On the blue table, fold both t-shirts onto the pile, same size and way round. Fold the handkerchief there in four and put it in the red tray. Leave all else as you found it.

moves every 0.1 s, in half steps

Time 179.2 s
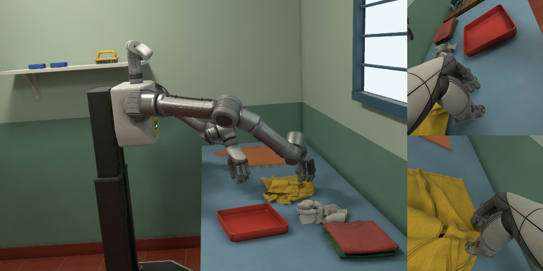C513 R601657676501600500561500579040t514523634i525579635m507579635r489579631e517564628 L527650681496600508450491586035t514475634i525424635m506423635r488423631e502619782

R494468502500504500500 L508462567496484496500
R494468502500504500500 L510464567496482498500
R492472500500506500500 L512468567494482498500
R492476502 L514472567496484496500e495496558
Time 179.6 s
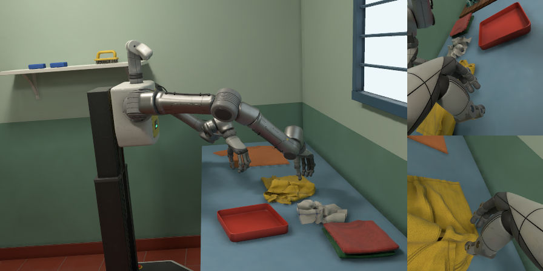C513 R600651676501600500564500577040t514523634i525579635m507579635r489579631e516558626 L529643695497600503439496579035t514475634i525424635m506423635r488423631e500620794

R492480504500504500500 L514476565496484496500
R492482502500506500500 L516480565496482498500
R490486501500506500500 L516486565496482498500
R490490503500506500500 L516490563498484498500
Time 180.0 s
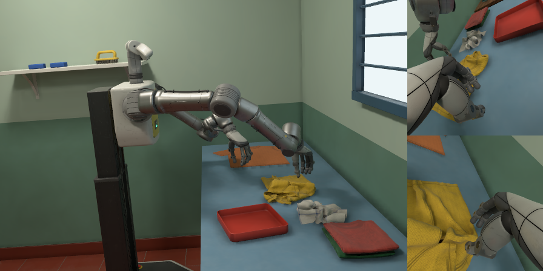C513 R599648676501600500567499574040t514523634i525579635m507579635r489579631e516554625 L533639708500600500429500571035t514475634i525424635m506423635r488423631e497621805

R492492506500508500500 L518492563498486498500
R492492508500510500500 L522494565500488500500
R489492509500510498500 L526494568500488500500
R489494511502510498500 L528496568500488500500
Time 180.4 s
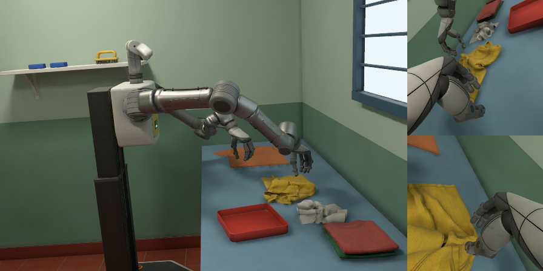C513 R598647677501600501572499569040t514523634i525579635m507579635r489579631e515550624 L538638722500600499423500564035t514475634i525424635m506423635r488423631e493620816

R489494515502510498500 L532496568502488500500
R489494517500510500500 L534494568502486500500
R489494521500510500500 L538494568500486500500
R486496525500510498500 L540496569500488500500
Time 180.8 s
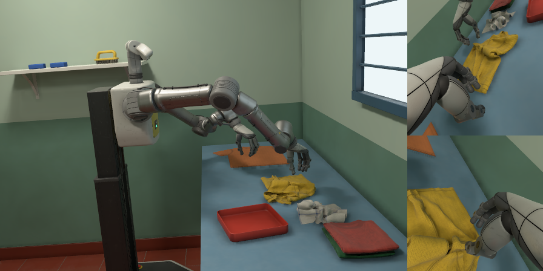C513 R596646681502600501577498563040t514523634i525579635m507579635r489579631e515547625 L546637737500600499417500556035t514475634i525424635m506423635r488423631e490618825

R486496525500510498500 L542496567500488498500
R486496525502510498500 L542496563500486498500
R486494527502510498500 L544496561502486500500
R484496529500510498500 L547496559502488500500
